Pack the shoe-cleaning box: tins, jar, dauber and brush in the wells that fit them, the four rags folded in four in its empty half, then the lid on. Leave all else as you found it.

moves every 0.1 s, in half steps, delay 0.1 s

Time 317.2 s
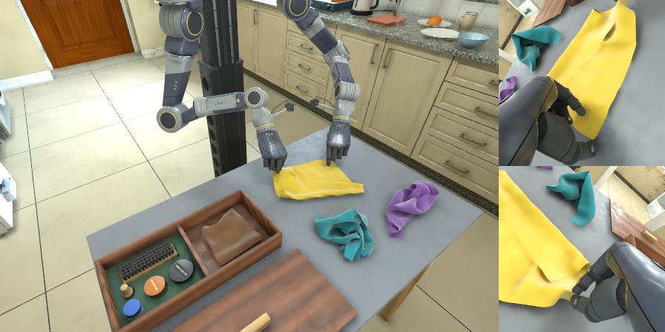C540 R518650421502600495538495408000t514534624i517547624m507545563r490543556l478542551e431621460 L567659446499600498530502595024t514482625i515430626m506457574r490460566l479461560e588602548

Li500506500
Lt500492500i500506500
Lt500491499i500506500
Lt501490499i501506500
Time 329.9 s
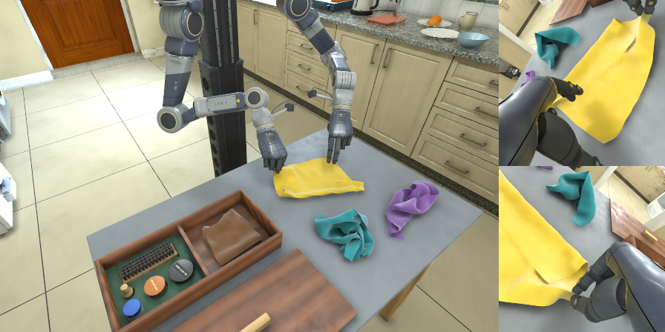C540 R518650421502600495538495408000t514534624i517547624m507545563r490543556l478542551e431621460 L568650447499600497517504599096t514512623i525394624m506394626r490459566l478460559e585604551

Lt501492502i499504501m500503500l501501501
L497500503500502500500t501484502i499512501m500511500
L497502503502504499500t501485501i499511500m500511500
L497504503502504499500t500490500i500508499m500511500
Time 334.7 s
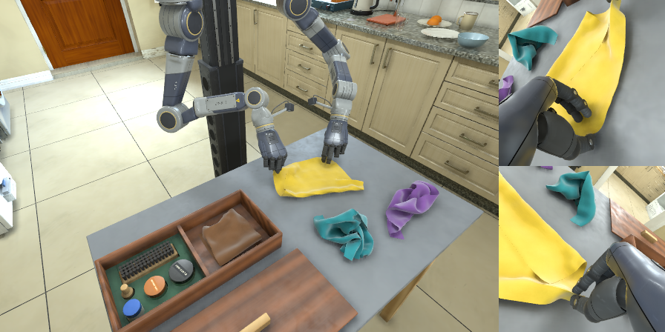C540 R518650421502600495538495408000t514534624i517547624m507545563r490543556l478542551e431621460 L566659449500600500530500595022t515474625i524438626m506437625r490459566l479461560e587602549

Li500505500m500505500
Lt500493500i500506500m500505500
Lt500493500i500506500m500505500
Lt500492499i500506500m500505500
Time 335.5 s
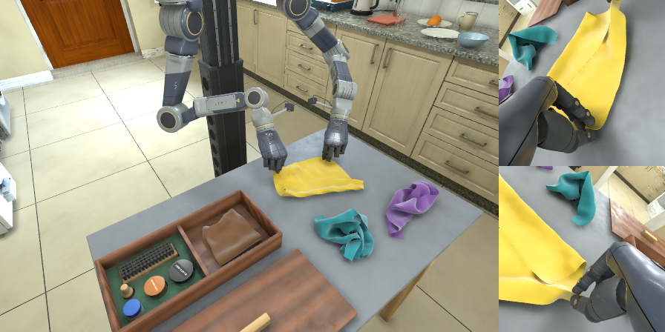C540 R518650421502600495538495408000t514534624i517547624m507545563r490543556l478542551e431621460 L566659449500600500530500595000t515466626i524452625m506450626r490459566l479461560e588602549

Lt500488498
Lt501489497i499502499m500503499
Lt502483494i498505498m499506497r500500498l500500498
Lt502477491i497508496m499509495r500500497l501500497
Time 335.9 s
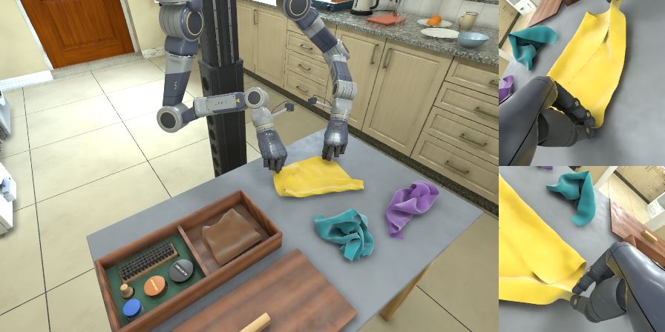C540 R518650421502600495538495408000t514534624i517547624m507545563r490543556l478542551e431621460 L566659449500600500530500595000t514463626i524453625m507452626r490459566l479461560e588602549

Lt502477491
Lr500500497l501499497
Lr500500497
Lr500500497l500500498
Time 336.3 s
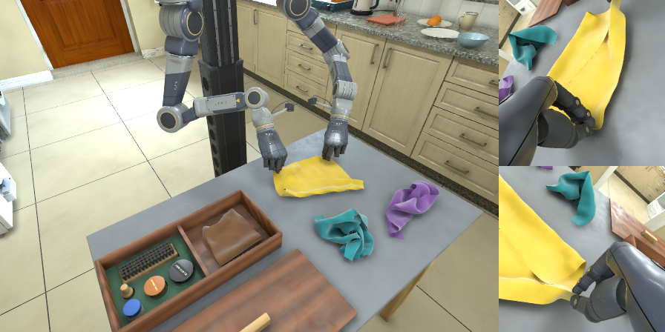C540 R518650421502600495538495408000t514534624i517547624m507545563r490543556l478542551e431621460 L566659449500600500530500595000t515460625i524454624m508453625r490460562l479460556e587602549

Lr500500497l500500498
Ll500500498
Lr500499497l500499498
Ll500499498
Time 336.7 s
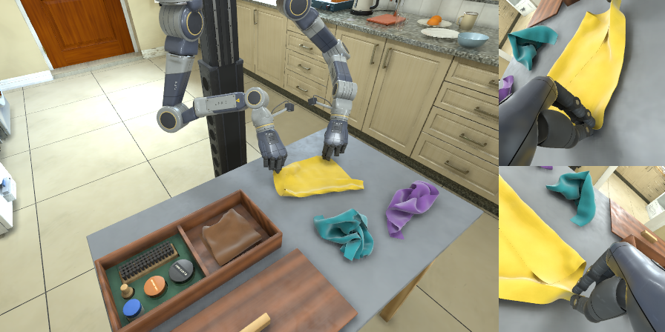C540 R518650421502600495538495408000t514534624i517547624m507545563r490543556l478542551e431621460 L566659449500600500530500595000t515460625i524454624m508453625r491460559l479460553e587602549

hold
Lr499499499l500499499
hold
L498498501498496501500r499499499
L497488499496492501500r500499499
L497478499496490501500
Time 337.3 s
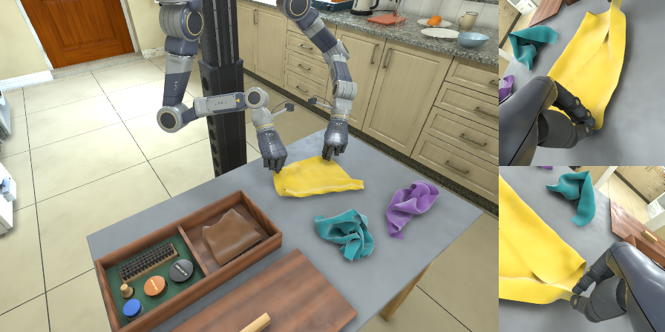C540 R518650421502600495538495408000t514534624i517547624m507545563r490543556l478542551e431621460 L566659449499600499528501596000t515460625i524453624m508453625r490458556l478458551e586603550

L498474501496488501500
L498476501496488499500
L500476500497488499500
L498476501498488501500
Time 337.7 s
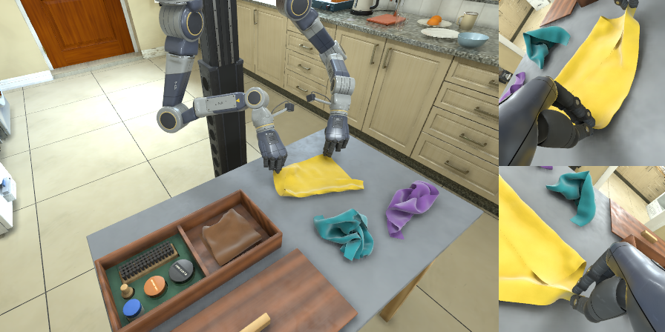C540 R518650421502600495538495408000t514534624i517547624m507545563r490543556l478542551e431621460 L566654448499600496521504598000t515460625i524454624m508453625r490457556l478458551e584604552

L498478501498490501500
L498486501498494501500
hold
hold
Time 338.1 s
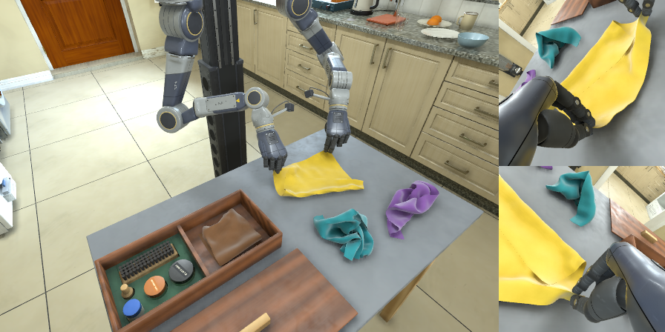C540 R518650421502600495538495408000t514534624i517547624m507545563r490543556l478542551e431621460 L566650448499600495514505599000t515460625i524454624m508453625r490457556l478458551e582605553

R503470491497494499500 L504470494496496499500
R508440480493488498500 L511440488494494500500
R509432478492484496500 L513432487494492500500
R509434478492484496500e516498473 L513434487492492501500
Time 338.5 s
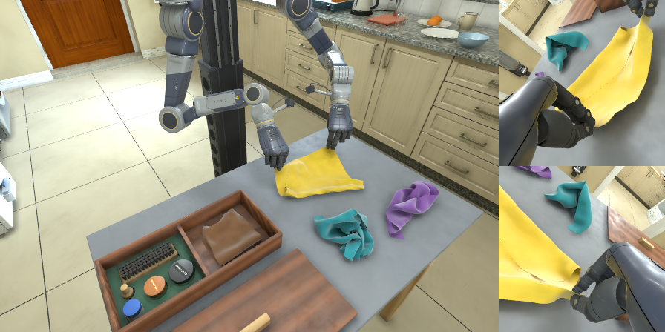C540 R519643419503600493542492410000t514534624i517547624m507545563r490543556l478542551e433621461 L567643447499600492511508599000t515460625i524454624m508453625r490457556l478458551e583605553

R509432478492486496500e511490452 L513432487492492501500
R506432481494486496500e507484445 L509432490494494500500
R504432488494488494500e505482447 L506432494494494500500
R500432494492492494500 L503432497492494501500
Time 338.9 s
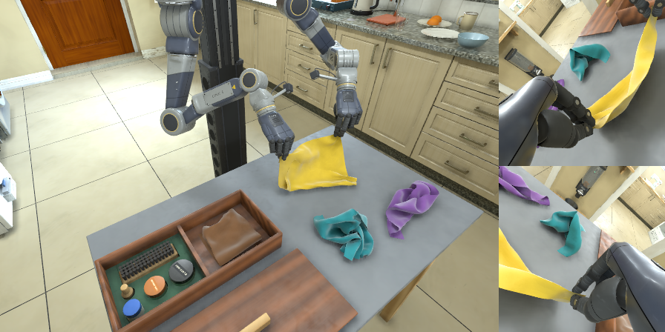C540 R522627413507599488553486416000t514534624i517547624m507545562r490543556l478542551e436619449 L571627443499599486505514599000t516459625i524454624m508453625r490457556l478458551e587602549

R497432499492492496500 L501434502492496501500
R496434501494492496500 L499434504492496501500e521482493
R494436506494492496500 L496436508492496501500
R489440512494494496500 L492440513494496500500
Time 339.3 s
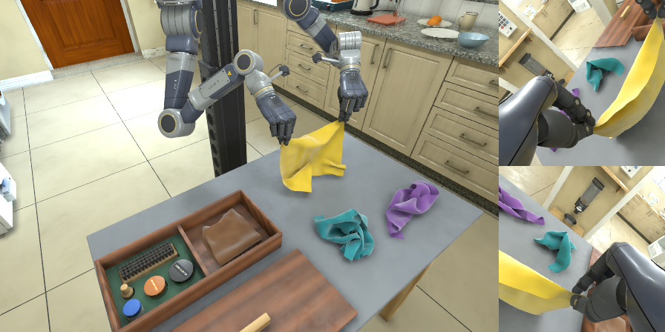C540 R522613412511598484557481420000t514534624i517547624m507545562r490543556l478542551e438616442 L571613443499598481501519598000t516459625i524454624m508453625r490457556l478458551e590600548

R484446522494494496500 L487444523494496500500
R479450530494494496500e504486480 L481450532491496499500
R474454541494496496500e502488482 L475456540491496499500
R470458544494496496500e506492487 L471458546494498500500
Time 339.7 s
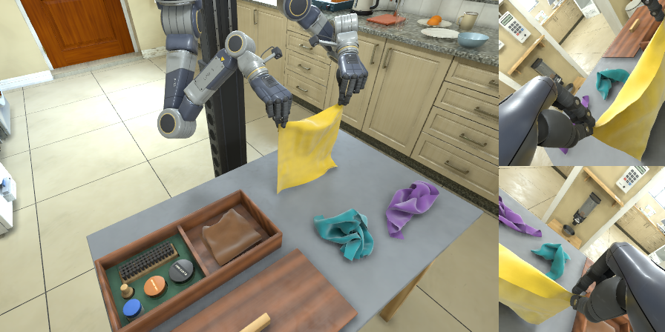C540 R518600418516597480560474424000t514534624i517547624m507545562r490543556l478542551e440612435 L568600449500597474498526597000t516459625i524454624m508453625r490457556l478458551e591598550

R469460546494496496500e512492485 L470458548494498500500
R472464543494496496500e518490479 L472462543494498500500
R483478525e514492485 L483478525
L494494508
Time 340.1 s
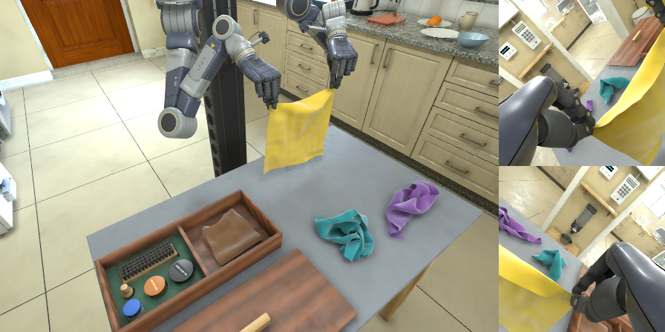C540 R513591427521595476561468427000t514534624i517546624m507545562r490543556l478542551e443610432 L562591458501595469497531595000t516459625i524454624m508453625r490457556l478458551e590597554

R498500501 L498500501500500500500
hold
hold
hold
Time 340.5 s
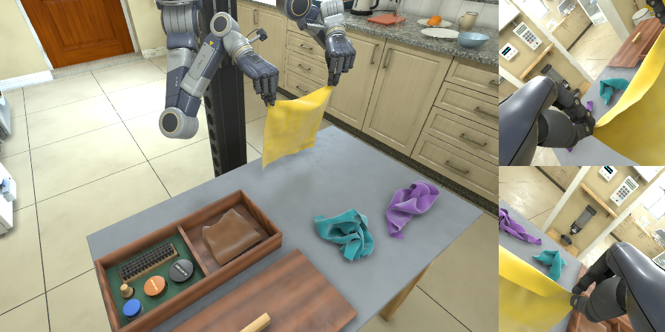C540 R512591427520595476561469427000t514534624i517546624m507545562r490543556l478542551e443610432 L562591458501595469496531595000t516459625i524454624m508453625r490457556l478458551e590598554

hold
hold
hold
hold
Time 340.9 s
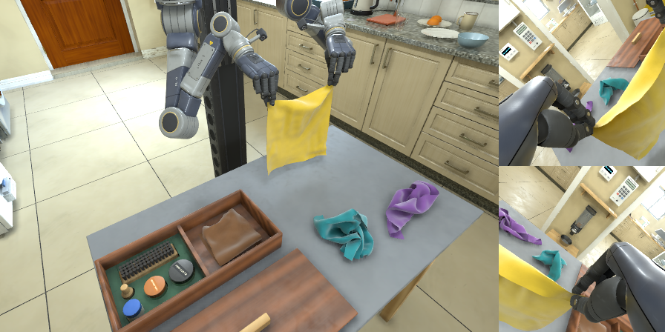C540 R512591427520595476561469427000t514534624i517546624m507545562r490543556l478542551e443610432 L562591458501595469496531595000t516459625i524454624m508453625r490457556l478458551e590598554

hold
hold
hold
hold
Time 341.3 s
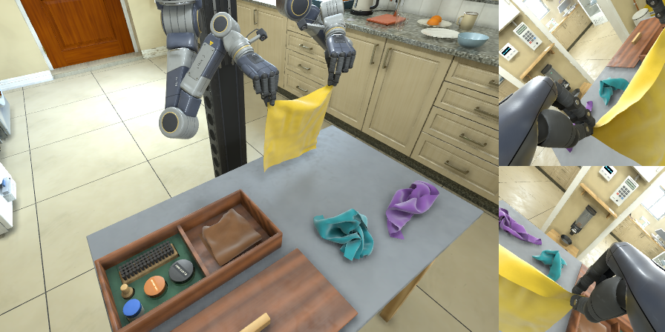C540 R512591427520595476561469427000t514534624i517546624m507545562r490543556l478542551e443610432 L562591458501595469496531595000t516459625i524454624m508453625r490457556l478458551e590598554

hold
hold
hold
hold
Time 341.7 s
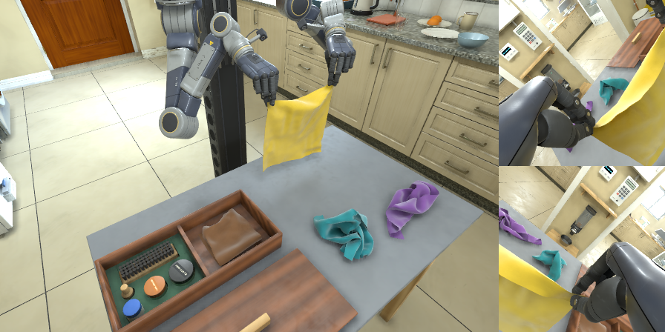C540 R512591427520595476561469427000t514534624i517546624m507545562r490543556l478542551e443610432 L562591458501595469496531595000t516459625i524454624m508453625r490457556l478458551e590598554

hold
hold
hold
hold
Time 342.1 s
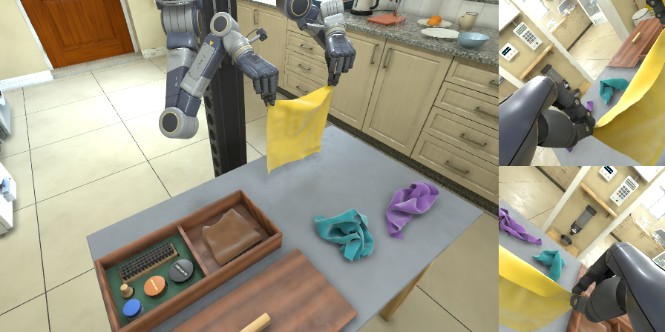C540 R512591427520595476561469427000t514534624i517546624m507545562r490543556l478542551e443610432 L562591458501595469496531595000t516459625i524454624m508453625r490457556l478458551e590598554

hold
hold
hold
hold
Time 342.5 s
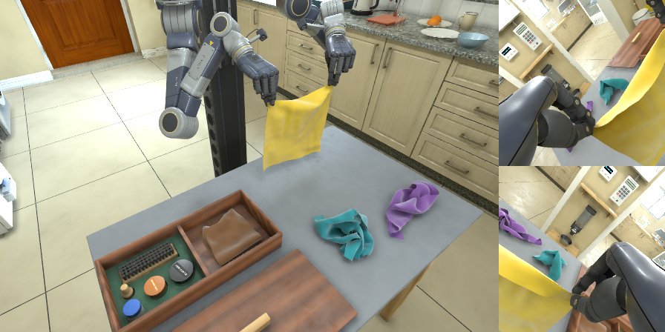C540 R512591427520595476561469427000t514534624i517546624m507545562r490543556l478542551e443610432 L562591458501595469496531595000t516459625i524454624m508453625r490457556l478458551e590598554

hold
hold
hold
hold
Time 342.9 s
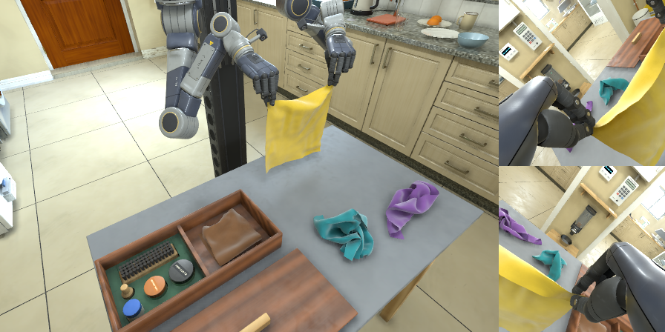C540 R512591427520595476561469427000t514534624i517546624m507545562r490543556l478542551e443610432 L562591458501595469496531595000t516459625i524454624m508453625r490457556l478458551e590598554

hold
hold
hold
hold
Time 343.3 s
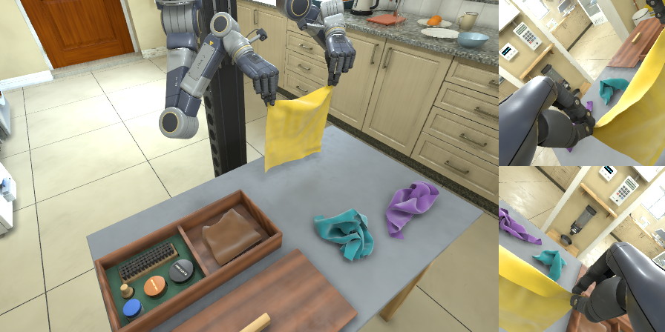C540 R512591427520595476561469427000t514534624i517546624m507545562r490543556l478542551e443610432 L562591458501595469496531595000t516459625i524454624m508453625r490457556l478458551e590598554

hold
hold
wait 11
R500512500 L498512501
R500524500 L499524498
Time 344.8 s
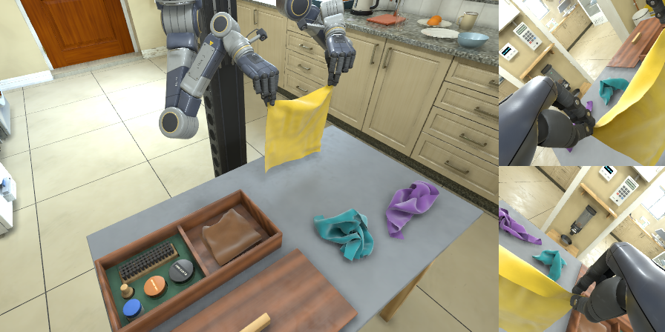C540 R513592427520595477561469427000t514534624i517546624m507545562r490543556l478542551e442611433 L562592458501595469496531595000t516459625i524454624m508453625r490457556l478458551e589598555

R499528498 L501528497
R503530495 L503530495
R505530490500500500500 L505532490502500499500
R508532485503500501500 L508530485504500501500
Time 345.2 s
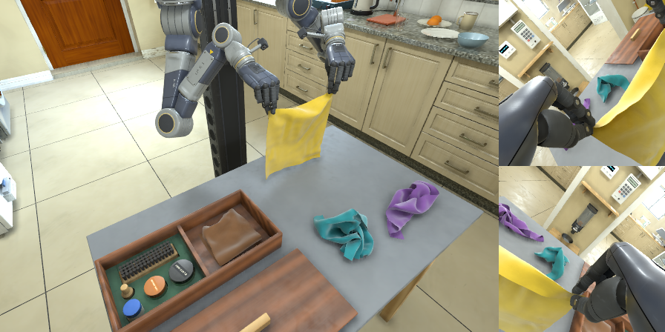C540 R513599425520595477561469427000t514534624i517546624m507545562r490543556l478542551e435616443 L563599456501595470497530595000t516459625i524454624m508453625r490457556l478458551e583603558

R512532479503500503500 L513532481504500501500e501502496
R515532476503500503500 L513532477504500499500e502500493
R515534476503500503500e489500506 L514532474504500499500e504502486
R516534473505500503500 L516532471504500501500e505504484
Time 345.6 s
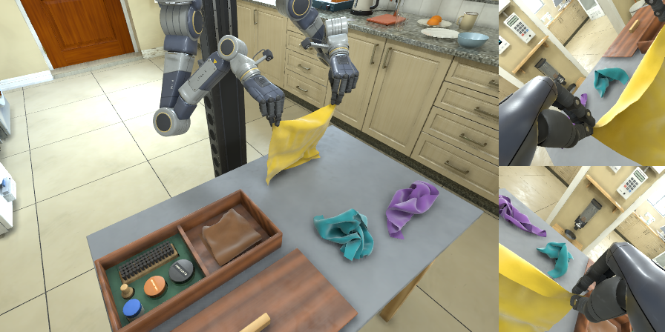C540 R516606421517596479562473427000t514534624i517546624m507545562r490543556l478542551e433616446 L566606452501596473497527596000t516459625i524454624m508453625r490457556l478458551e583603556

R517532469 L518534471e504502482
R518532466503500501500 L519534468502500499500
R519534468503500503500 L519534468504500501500
R521532468 L519532468504498501500
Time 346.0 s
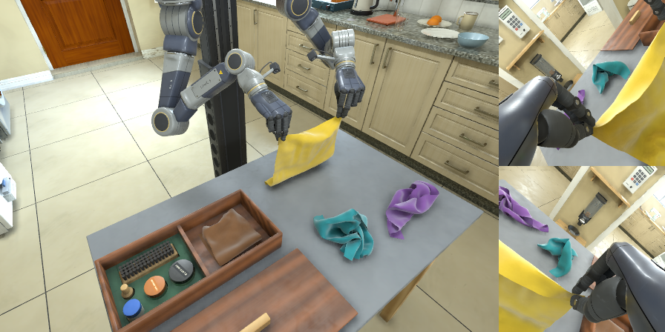C540 R521615413515597482563477426000t513534624i517547624m507545562r490543556l478542551e432616445 L571615444500597477497523597000t516459625i524454624m508453625r490457556l478458551e585603551

R521532468503500501500 L521532468504498499500
R521532468503500501500 L520532466504500499500
R520532466 L520530466
R521532463500500500500 L522530465
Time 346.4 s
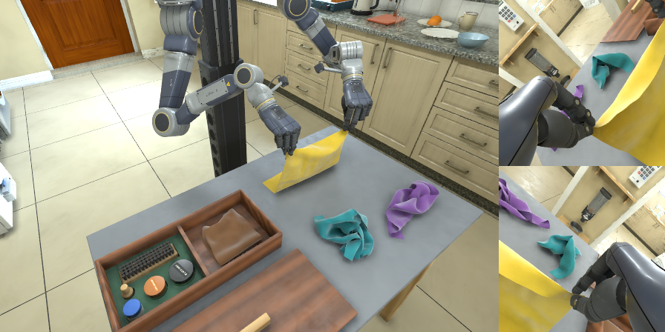C540 R526621406514598484563479425000t513534624i517547624m507545562r490543556l478542551e433615443 L575622437500598480496520598000t516459625i524453624m508453625r490457556l478458551e587603546

R521530463e507490477 L523532463
R523530463e506488475 L523530461
R523530461 L523530461
R523530463 L523530463
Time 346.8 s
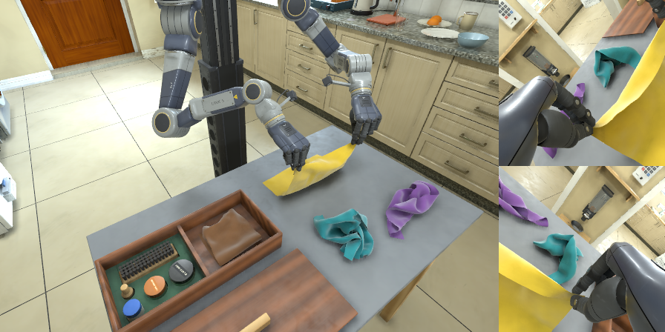C540 R532630396513598484563479425000t513534624i517547624m507545562r490543556l478542551e436613438 L581630427500598480496520598000t516459625i524453624m508453625r490457556l478458551e589603539

R523528463 L524528464
R521524463 L522524465
R520520466 L520522466e511488471
R521518468 L521518468497500499500e510488473
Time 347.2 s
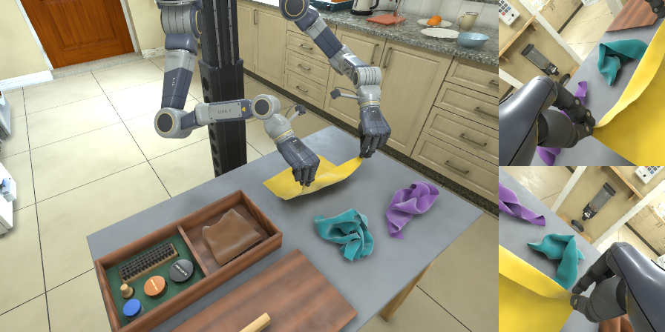C540 R537635389513598484563479425000t513534624i517547624m507545562r490543556l478542551e438612435 L586635420500598480496520598000t516459625i524453624m508453625r490457556l478458551e590602534

R519514468497500497500 L519514468496500499500e506492475
R517512469 L517512469e506492473
R518512471 L518510471e506492473
R518512471497500497500 L519510470496500499500e506492473
